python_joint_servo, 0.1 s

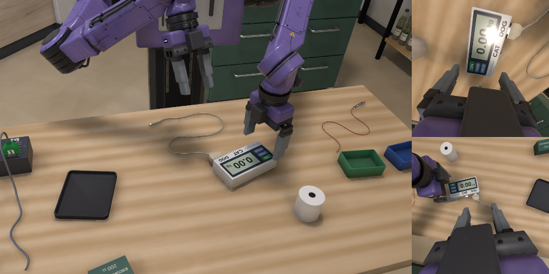R joints 75 26 131 105 12 133 172, 539 -62 197, 45 18 -87, 36 -93 -1, 50. L joints 128 0 27 69 -3 -76 -17, 598 96 68, 0 0 -100, -92 -40 0, 94. Torso joints 674. Camera 1249 -222 667, -74 20 -65, 20 98 7
right.servo_j([1.304, 0.447, 2.279, 1.838, 0.209, 2.324, 3.008])
right.gripper.move(0.050)
left.servo_j([2.229, 0.007, 0.479, 1.198, -0.045, -1.327, -0.298])
left.gripper.move(0.094)
torso.move(0.674)

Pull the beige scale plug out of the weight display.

right.servo_j([1.304, 0.448, 2.280, 1.839, 0.209, 2.324, 3.009])
left.servo_j([2.188, -0.003, 0.460, 1.215, -0.081, -1.248, -0.316])
